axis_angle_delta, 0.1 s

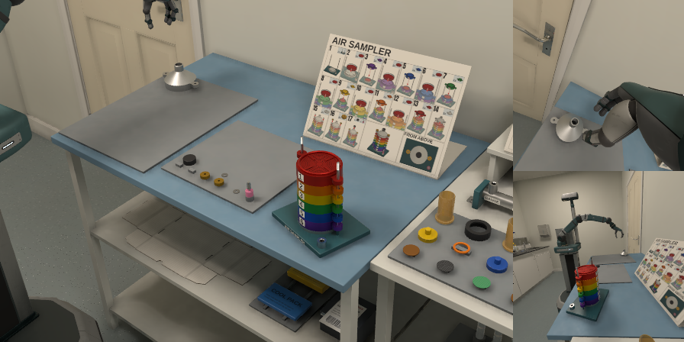R 99 740 251, -14 4 -99, 28 96 0, 43, tips 15 18 125, 21 76 125, 4 76 126. Base. Camera 1637 -703 1085, -53 64 -56, 79 60 -6

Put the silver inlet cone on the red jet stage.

position: 0.1 0.0 0.0; rotation: -0.04 0.99 -0.16 0.1; gripper: 4.3; thumb: 0.0 0.0 0.0; index: 0.0 0.0 0.0; middle: 0.0 0.0 0.0
base: -0.8 0.0 0.0
